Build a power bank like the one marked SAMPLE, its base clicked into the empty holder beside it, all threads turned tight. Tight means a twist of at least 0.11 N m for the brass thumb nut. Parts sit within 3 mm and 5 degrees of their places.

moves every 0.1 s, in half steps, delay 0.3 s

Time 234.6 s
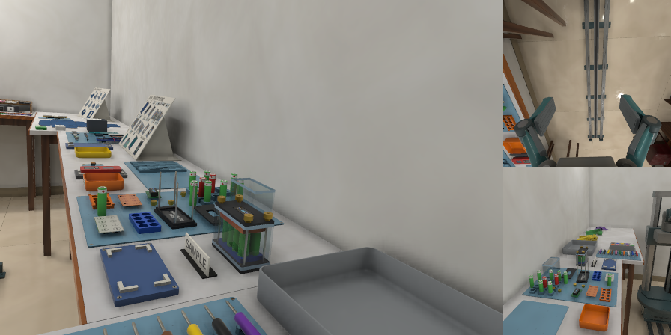C511 R365520353500600500413500450096e373469330

hold
B503500500
B511500500
B522500500
B533500500
B542500500
B550500500
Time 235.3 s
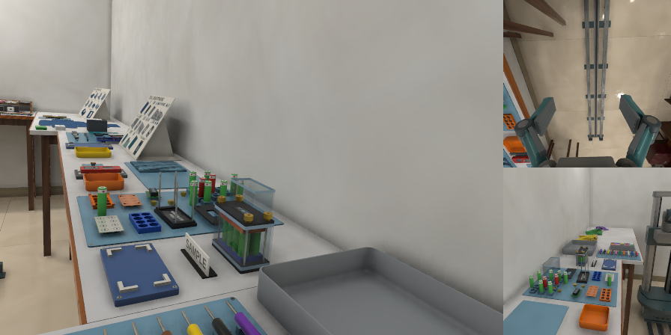C511 R363520355500600500413500450096e372469332

B557499500
B562499500
B565500500
B566500500
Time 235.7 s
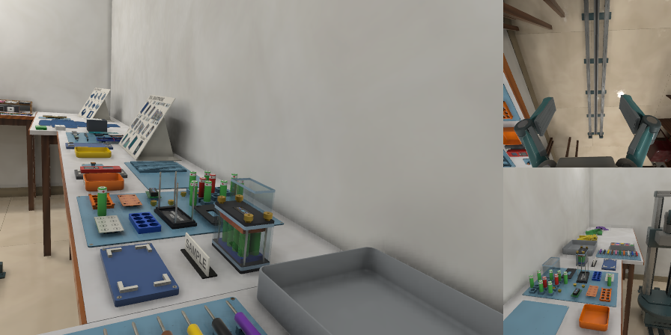C511 R354520372500600500413500450096e363469347

B566500500
B564500500
B561500500
B555499500
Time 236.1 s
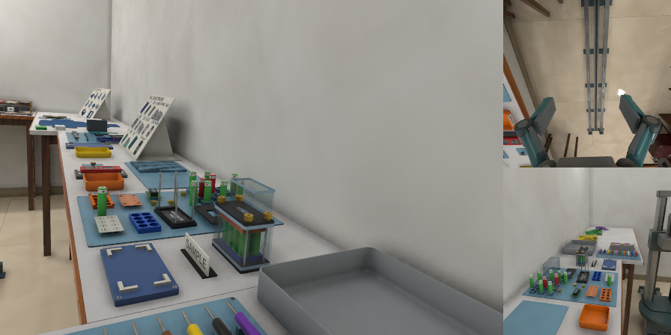C511 R339520398500600500413500450096e350469372

B548499500
B539500500
B529500500
B519500500
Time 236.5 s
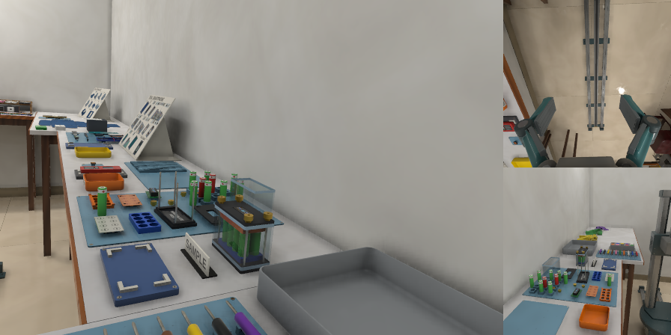C511 R327520420500600500413500450096e336469395

B509500500
hold
hold
hold
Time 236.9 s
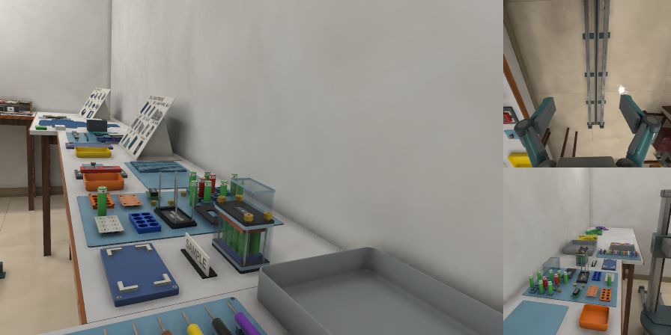C511 R321520430500600500413500450096e329469407

hold
hold
hold
R532504502500500500471
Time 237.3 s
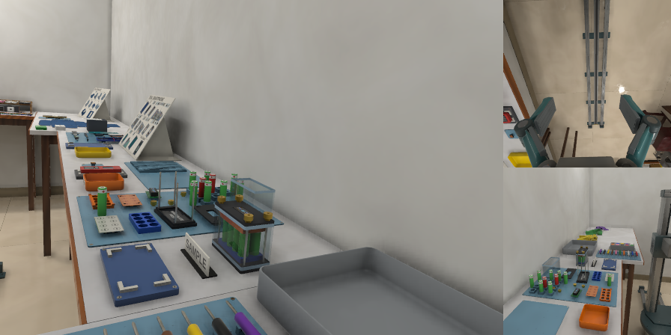C511 R321520430500600500413500450096e329469407

R566506503
R601510505
R620510507
R629512507500498500500
R633512507
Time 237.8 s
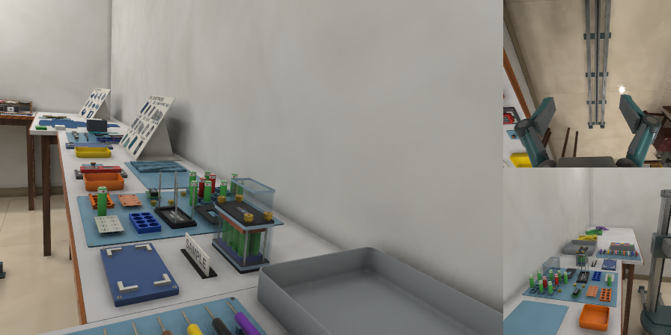C511 R326521430500600500413500450094e333470407

R633512507
R633512507
R633512507
R633512507501498497500
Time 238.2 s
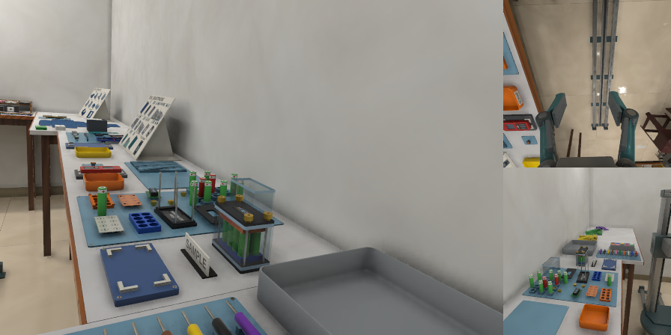C511 R348523432499600500414499449067e352472408

R633512507
R633514507
R633514507500498500500
R633514507
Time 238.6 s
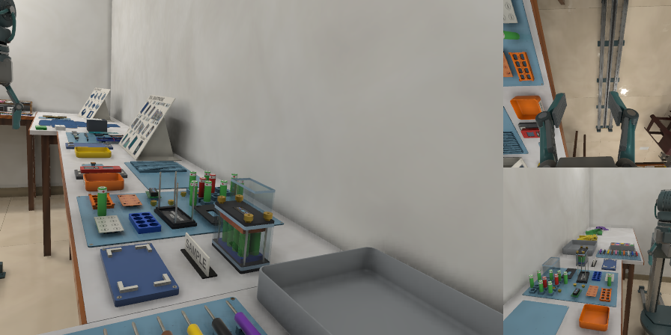C511 R371525433499600500414499449067e372474409

R631512508
R633512507499498498500
R633512507
R633512507
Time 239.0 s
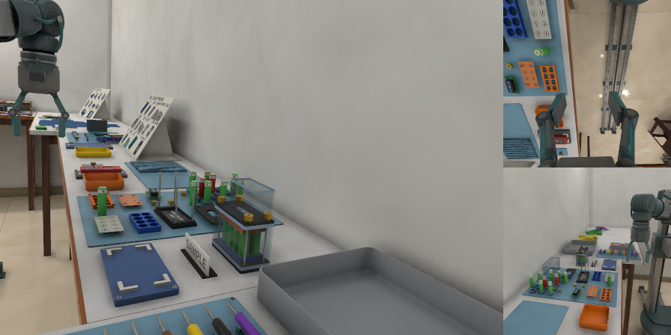C511 R395527434499600500415499448067e392476410

R633512507
R631512508
R633512507501498497500
R631512508
